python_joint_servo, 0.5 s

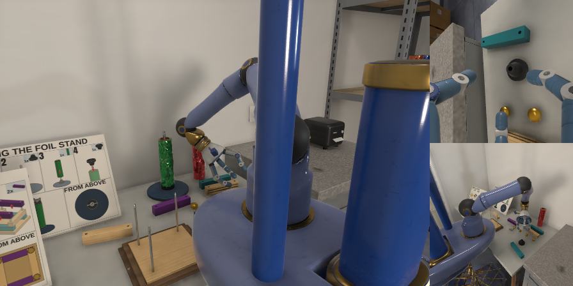R joints -142 -67 -133 93 -63 98 -2, 409 -161 115, -59 -45 -67, 52 43 -74, 73, tips 0 -45 146, 39 22 146, -39 23 147. Torso joints 590. Base. Camera -317 429 538, 78 -54 -30, -57 -82 -1
arm.servo_j([-2.483, -1.168, -2.313, 1.631, -1.106, 1.704, -0.039])
arm.gripper.move(0.073)
arm.move_thumb(0.000, -0.045, 0.146)
arm.move_index(0.039, 0.022, 0.146)
arm.move_middle(-0.039, 0.023, 0.147)
torso.move(0.590)
base.move(0.000, 0.000, 0.000)

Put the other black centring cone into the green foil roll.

arm.servo_j([-2.533, -1.286, -2.440, 1.613, -1.157, 1.768, 0.019])
arm.gripper.move(0.074)
arm.move_thumb(0.000, -0.045, 0.147)
arm.move_index(0.039, 0.023, 0.146)
